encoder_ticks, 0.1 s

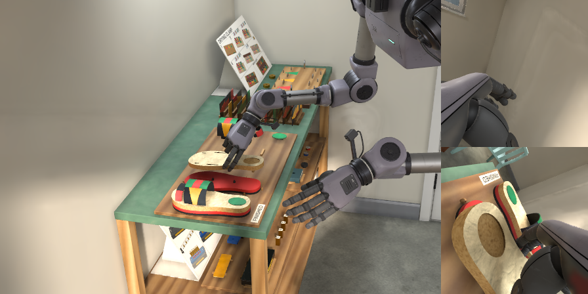R joints -6 9 98 37 -54 -83, 469 -271 80, 46 -20 -87, 41 91 0, 81, tips 15 -3 125, 24 91 125, 5 95 125, -12 42 57, -28 39 52. L joints -36 16 127 -34 -29 113, 390 323 296, 76 -38 -53, -52 -84 -14, 96, tips 15 12 123, 26 -105 124, 5 -106 125, -16 -106 122, -40 -102 103. Torso joints 679. Base. Camera 658 1403 1010, -8 -88 -46, -99 12 -6
1983,2155,3167,2466,1437,1103,81,15,-3,125,24,91,125,5,95,125,-12,42,57,-28,39,52,1638,2225,3494,1664,1717,3332,96,15,12,123,26,-105,124,5,-106,125,-16,-106,122,-40,-102,103,679,0,0,2048

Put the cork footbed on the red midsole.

2019,2078,3125,2400,1435,1086,66,16,22,127,24,78,126,5,82,124,-12,42,56,-27,40,51,1637,2227,3494,1666,1718,3332,96,15,12,123,26,-105,124,5,-106,125,-16,-106,122,-40,-102,103,679,0,0,2048
